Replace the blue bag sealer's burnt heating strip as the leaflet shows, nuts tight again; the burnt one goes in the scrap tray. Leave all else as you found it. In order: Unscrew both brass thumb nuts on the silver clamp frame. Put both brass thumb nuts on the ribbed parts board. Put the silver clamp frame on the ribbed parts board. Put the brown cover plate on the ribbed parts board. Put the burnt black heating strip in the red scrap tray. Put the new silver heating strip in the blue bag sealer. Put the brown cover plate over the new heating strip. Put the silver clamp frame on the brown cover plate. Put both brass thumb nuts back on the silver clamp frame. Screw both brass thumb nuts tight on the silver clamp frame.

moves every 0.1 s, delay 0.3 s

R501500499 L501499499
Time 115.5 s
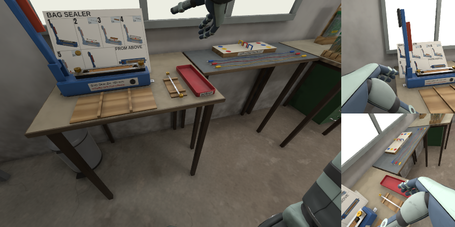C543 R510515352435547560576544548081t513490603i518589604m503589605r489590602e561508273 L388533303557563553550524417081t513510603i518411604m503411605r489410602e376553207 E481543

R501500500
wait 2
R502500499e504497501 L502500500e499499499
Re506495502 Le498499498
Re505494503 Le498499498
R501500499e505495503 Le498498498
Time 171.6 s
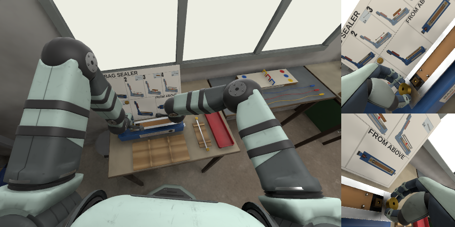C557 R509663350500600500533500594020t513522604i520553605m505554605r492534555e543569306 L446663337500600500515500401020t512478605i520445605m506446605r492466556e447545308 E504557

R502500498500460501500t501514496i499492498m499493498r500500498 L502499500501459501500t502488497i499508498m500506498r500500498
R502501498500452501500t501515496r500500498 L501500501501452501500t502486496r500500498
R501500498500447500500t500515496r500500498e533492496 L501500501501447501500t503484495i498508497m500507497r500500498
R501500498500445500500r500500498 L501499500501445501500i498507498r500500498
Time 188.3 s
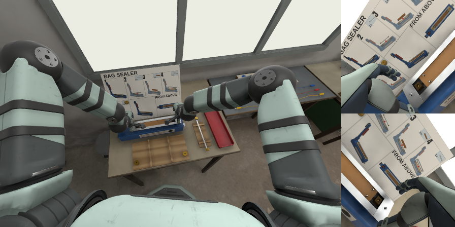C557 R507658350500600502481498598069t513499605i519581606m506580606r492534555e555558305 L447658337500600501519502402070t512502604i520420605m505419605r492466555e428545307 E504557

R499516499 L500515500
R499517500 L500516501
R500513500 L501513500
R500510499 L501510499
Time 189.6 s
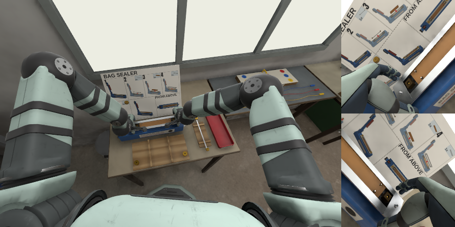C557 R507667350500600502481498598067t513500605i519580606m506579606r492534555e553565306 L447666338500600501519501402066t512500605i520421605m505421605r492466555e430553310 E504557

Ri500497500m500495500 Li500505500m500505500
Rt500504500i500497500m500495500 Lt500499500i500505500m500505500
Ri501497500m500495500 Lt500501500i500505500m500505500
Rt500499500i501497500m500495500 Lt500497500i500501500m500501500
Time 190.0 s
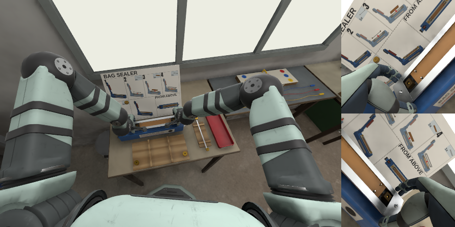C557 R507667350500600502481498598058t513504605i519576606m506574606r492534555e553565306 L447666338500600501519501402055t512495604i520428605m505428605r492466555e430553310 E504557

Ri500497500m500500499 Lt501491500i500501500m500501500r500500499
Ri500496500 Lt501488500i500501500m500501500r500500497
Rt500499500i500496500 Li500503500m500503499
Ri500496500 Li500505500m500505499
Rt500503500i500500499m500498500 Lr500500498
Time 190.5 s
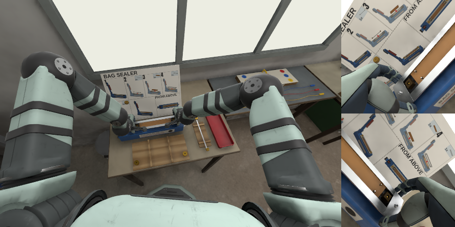C557 R507667350500600502481498598055t513503605i520572606m506571605r492534555e553565306 L447666338500600501519501402053t513495604i520429605m505429605r492466555e430553310 E504557

Rt500508500i500498500m500496500r500500498 Lr500500498
Rt500510500 Lr500500498
Rt500509500i499495500m500495500r500500497
Lr500500498
Rr500500498
Rr500500498
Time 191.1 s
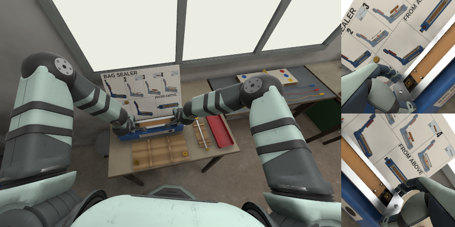C557 R507667350500600502481498598052t513505605i520570605m506570605r492534553e553565306 L447666338500600501519501402052t513494605i520429605m505429605r492466550e430553310 E504557

Rr500500498 Lr500499498
hold
Rr500500498
L501498500
R500497498 L501497500i499504500r500499500
R500496499i500495500r500501499 L501496499
R501495499 L501495499
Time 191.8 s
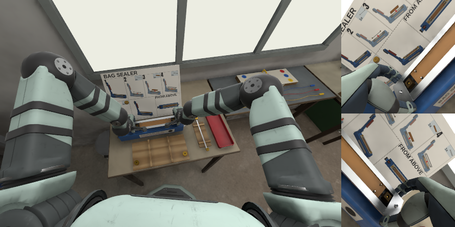C557 R507667350500600502481498598052t513505605i520570605m506570605r492534549e553565306 L447666338500600501519501402052t513494605i520430606m505429605r492465547e430553310 E504557

R501496499 L500495499
R500497499m499495499r500501499 L500496499
R500497499
hold
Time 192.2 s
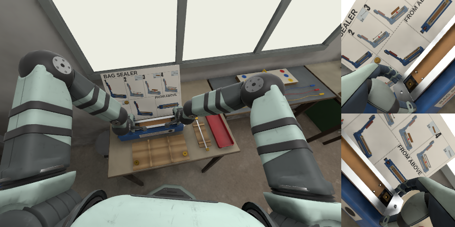C557 R507665350500600502481498598052t513505605i520569606m506569605r492535548e553564306 L447665338500600501519501402052t513494605i520430606m505430605r492464547e429552309 E504557

hold
hold
R501497499 L501496499
R501493498 L501493499
R501490495 L501490496
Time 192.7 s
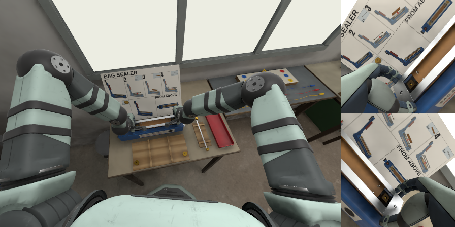C557 R506665350500600502481498598052t513505605i520569606m505569605r492536547e553564306 L447664338500600501519501402052t513494605i520430606m505430605r492464547e429551309 E504557

R502489491 L502489491
R504491484 L504491483e500497499
R506494476e508496499 L505494475
R507497468 L506497467
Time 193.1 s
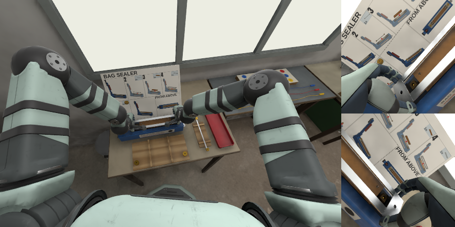C557 R507662348500600502481498598052t513505605i520569606m505569605r492536547e554561305 L448661336500600501519501402052t513494605i520430606m505430605r492464547e429548308 E504557

R508501462 L508500462
R509509462 L508509461
R508519465 L507519465t499490500r500499499
R505529477 L505529477
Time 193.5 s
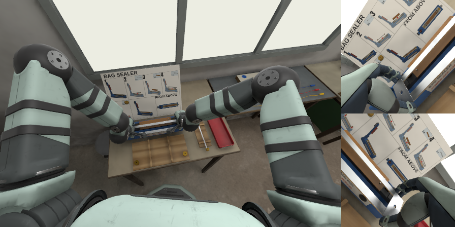C557 R509660335500600502481498598052t513505605i520569606m505569605r492536547e557558305 L450660323500600502519502402052t513494605i520430606m506430605r492464547e434549309 E504557

R502534488 L502534487
R501531494 L500531493
R500524497 L500525496
R500518497 L500518497
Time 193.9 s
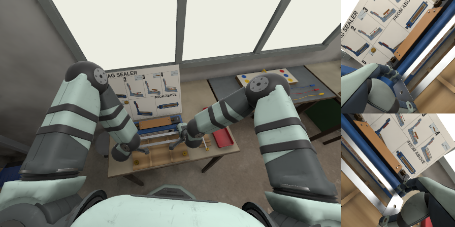C557 R511672325500600502481498598052t513505605i520569606m505569605r492536547e554567306 L452672313500600501519501402052t512494605i520430606m506429605r492464546e446566314 E504557

R501513497 L500513497
R501510498 L501510497
R501508499t499509500m501496499r500501499e502508500 L501507498
L500504499
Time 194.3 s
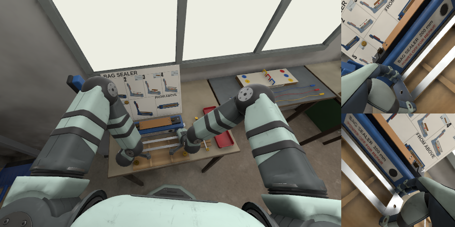C557 R511682324500600502481498598052t513505605i520569606m505569605r492536547e553575306 L452681312500600501519501402052t512494605i520430606m506429605r492463546e448575314 E504557

hold
R500499499
hold
hold
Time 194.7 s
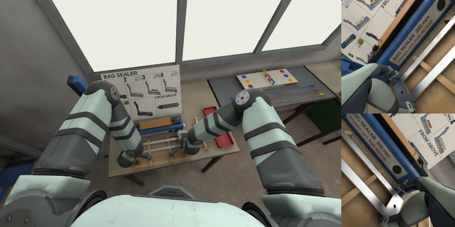C557 R511684324500600502481498598052t513505605i520569606m506569605r492537546e553577306 L452684312500600501519501402052t512494605i520430606m506429605r492463546e448577314 E504557

Rt499505500i500498500m500498500 Lt500495500i500502500m500502500
Rt501500500i500500501m500500501 Lt500499500i500500501m500501500
Rt500499500i500501500m500501500 Lt500501500i500499500m500499500
Rt500499500
Ri500501499m500501499 Lt500501500i500499500m500499500
Rt500499500i500502500m500501500 Lt500501500i500498500m500499500
Rt500495500i500505500m500505500 Lt500505500i500495500m500495500
Rt499493500i500509500m500510500r500499504 Lt500507500i500492500m500492500r500501504
Rr500498506
Rt499498500m499505500r500498506 Lt500502500r500501504
Rt500501500r500499505 Lr500501505
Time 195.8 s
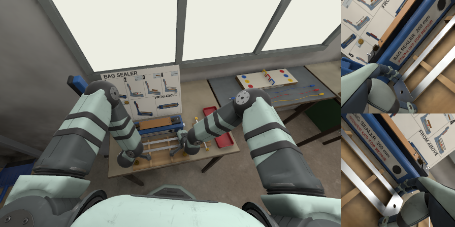C557 R512684324500600502481498598061t513500605i520574606m506574605r492537546e553577306 L452684312500600501519501402061t512499605i520425606m506425605r492464546e448577314 E504557

Rt500502500
R500497499r500500502 L501496498500498499500r500501504
R500494499 L501489498498495496500
R500490500 L499483499496491494500i500498500
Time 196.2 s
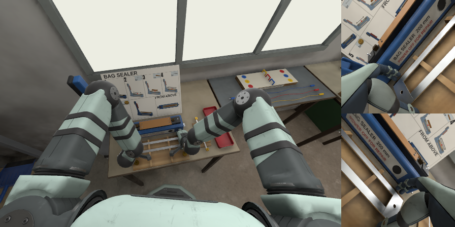C557 R512684324500600502481498598071t513497605i520580605m505580605r492534554e553577306 L452684312500600501519501402070t512502605i520419606m506420605r492465553e448577314 E504557

R500486500 L497479499495488492500t500496501i500501500m500502500r500500499
R500483499 L496478498494486491500t501500500i500499500m499500500r500501500
R500480500 L495480497494486490500t500501500i500498500r500500501
R499477500 L493483497494486490500t500497500i500499500m500502500r500500499
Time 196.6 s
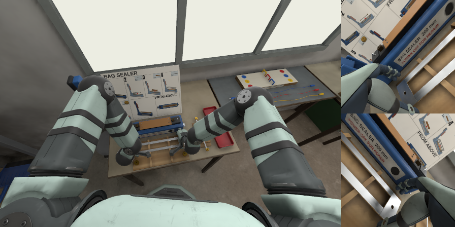C557 R511681324500600502481498598070t513498605i520580605m505581605r492534555e554574306 L452679312507600498529496404071t512502605i520418606m506420605r492466555e442568314 E504557

R498472501 L491486497494486490500t500501499i500500499m500501500r500499500
R494470504 L489488496494486490500t500498499i500503499m500502500
R489471507 L488490495493486490500t500499499i500503499r500500501
R482475510t500501500m500499500 L487492495493486490500t500496500i500505500m500503500
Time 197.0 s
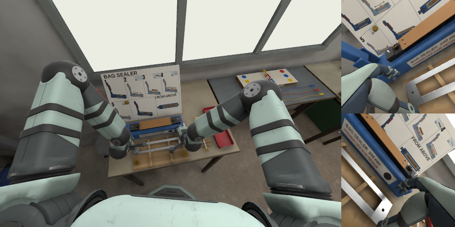C557 R511672325500600502481498598070t513498605i520580605m505581605r492534555e555566306 L449670312523597492547482414068t513500605i520418606m505421605r492466555e427557310 E504557

R476482513t500506501i499497500m500497500r500500499 L486494495494486490500t500496501i500502501
R472490515t499500500i499500500m500499500r500500501 L484497495494486490500t500491501i500504501m500505500r500500498e461498477
R470496515t500504500i500498500m500498500r500499500 L483498494494486490500t500498500i500503500m500502500r500501500e463501475
R470499515t500498499i501500500m501500500r500500501 L483499494494486490500t500498500m500503500r500500501e467501475
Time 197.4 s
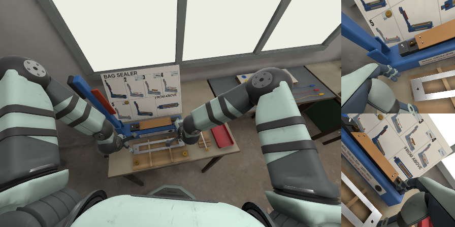C557 R505660329500600502481498598069t513499605i520580605m505580605r492534555e551559305 L444666310539591489560465428063t513498604i520422605m505423605r492466555e410552302 E504557

R471500515t501500500i500499500m500499500 L483499494494486491500i500502499r500500501e471503475
R474500514t500499500 L483500493494486491500t500497500i500504500m500504500e472502474
R478500511 L483500493494485490500t500500499i501500500m501500500
R481499509t500502500m500499500 L483500494494485490500t500497500i500502501m500502500r500500499
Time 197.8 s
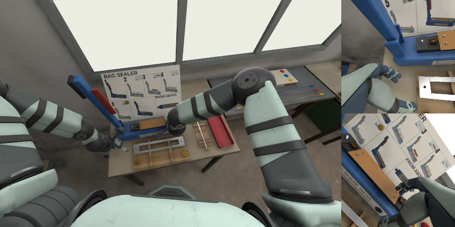C557 R492658336500600502481498598065t513501605i520578605m506578605r492534555e541561305 L437665308555583491567449446055t513494605i520426605m505427605r492466556e395552291 E504557

R484499508t500507500i500497500m500497500r500500498 L482501493494486491500t500501500i500501500r499500500
R488500506t500499500i501500500m500499500r500499500 L482501493494486491500t500497500i500504500m500505500r500500501
R490500505t500498500m500501500 L483500493494487491500t500496500m500505500r500500501
R493499504i500501500r500500501 L488500495496490493500i500504500
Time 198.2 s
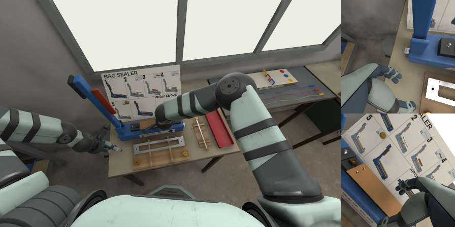C557 R482659342500600502481498598064t513501605i520578605m505577605r492534556e534564304 L430665306568573498568435467051t513492605i520428606m505429605r492466555e385553279 E504557

L495500497t500498500i500501500m500501500r500500499
Lt500494499i499504499m500503499r500500498
L501499499500500500500t500499500i500502500m500501500r500500499
Lt500497500i500502500m500502500
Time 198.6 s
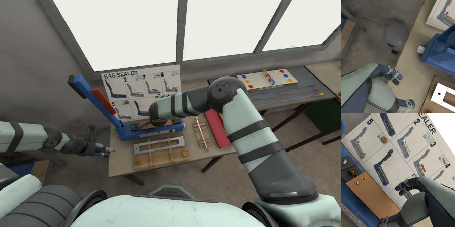C557 R478659344500600502481498598064t513501605i520578605m505578605r492534556e531565304 L424666304576564505564425483043t513488605i520432606m505434605r492466556e381554272 E504557

L501499499t500501500m500499500r500500501
R500504499 Lt500501500m500499500
R500511499e499515502
R501515500e503521503
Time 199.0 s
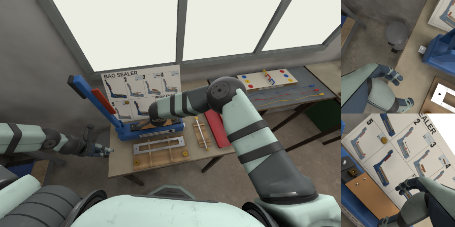C557 R478659344500600502481498598064t513501605i520578605m505578605r492534556e531565303 L423666304577564505564425483038t513486604i520434605m505436605r492466555e380554272 E504557

R501513501e503519502
R501510500e500513501
R501508499
R500505498
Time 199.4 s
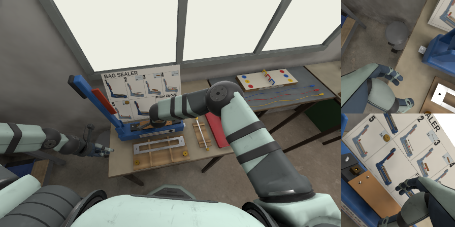C557 R478664345500600502481498598064t513501605i520578605m505578605r492534556e532572304 L424666304577564505564425483039t513487604i520435605m505435605r492466556e381554272 E504557

hold
R501500499
Ri500499500m500498500
Rt500503500i500496500m500495500
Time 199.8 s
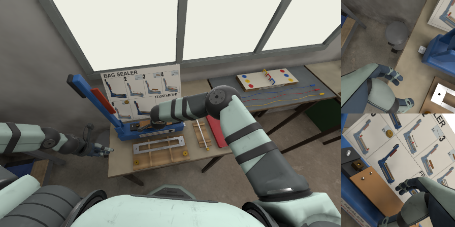C557 R478666345500600502481498598064t513501605i520578605m505578605r492534556e532573304 L424665304577564505564425483040t513487604i520435605m505435605r492466556e381554271 E504557

Ri500496500
Rt500503500i500496500m500495500
Rt500503500i500496500m500495500
Rt500503500i500496500m500495500
Rt500503500i500495500m500495500
